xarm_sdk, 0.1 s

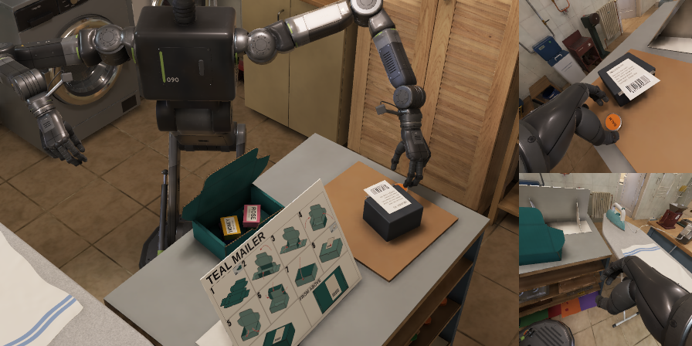R 397 -248 1075, -10 46 -88, 98 21 0, 30, tips 15 24 124, 23 70 126, 6 69 125, -10 40 66, -21 39 59. L 305 633 939, 11 -23 -97, -90 -43 0, 64, tips 15 -7 125, 24 -86 125, 6 -86 125, -10 -40 66, -22 -39 60. Base. Camera 1835 308 2279, -75 -4 -66, -4 100 -1
right.set_servo_cartesian([397.4, -248.1, 1074.7, -179.8, -28.0, 102.0])
right.set_gripper_position(265)
right.move_thumb(15.1, 24.3, 124.2)
right.move_index(23.5, 69.5, 125.6)
right.move_middle(6.4, 69.0, 125.1)
right.move_ring(-10.1, 40.4, 65.9)
right.move_little(-21.0, 39.4, 59.4)
left.set_servo_cartesian([304.8, 633.5, 939.1, -180.0, -14.9, -64.8])
left.set_gripper_position(565)
left.move_thumb(15.0, -7.2, 124.6)
left.move_index(23.8, -86.0, 125.2)
left.move_middle(6.4, -86.0, 125.2)
left.move_ring(-10.1, -40.4, 66.0)
left.move_little(-21.6, -38.7, 59.9)
base.move(0.0, 0.0, 0.0)

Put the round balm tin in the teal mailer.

right.set_servo_cartesian([397.6, -248.4, 1074.1, -179.7, -28.0, 101.9])
right.set_gripper_position(264)
right.move_thumb(15.2, 24.0, 124.3)
right.move_index(23.4, 69.0, 125.1)
right.move_middle(6.4, 69.1, 125.2)
right.move_little(-20.6, 39.4, 59.5)
left.set_servo_cartesian([305.2, 633.2, 933.2, -179.8, -14.6, -64.5])
left.move_thumb(15.1, -7.1, 124.6)
left.move_index(23.8, -85.8, 125.2)
left.move_middle(6.4, -86.1, 125.2)
left.move_ring(-10.1, -40.4, 65.6)
left.move_little(-21.3, -38.6, 59.9)
base.move(0.1, -0.2, 0.0)
